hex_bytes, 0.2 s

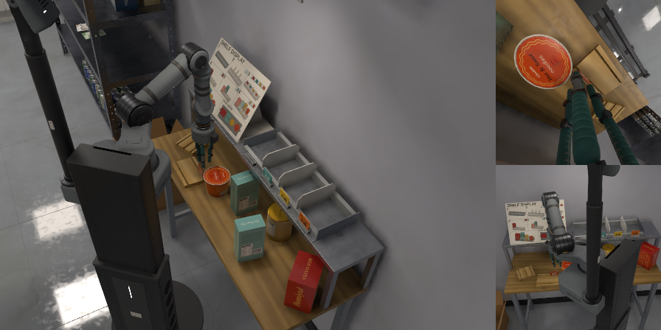R -146 1381 1496, -1 100 -1, -90 -1 -44, 36. Base. Camera 1512, 2 68 73, 100 -4 0

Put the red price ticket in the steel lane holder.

6D885993D800800800B7A800800800
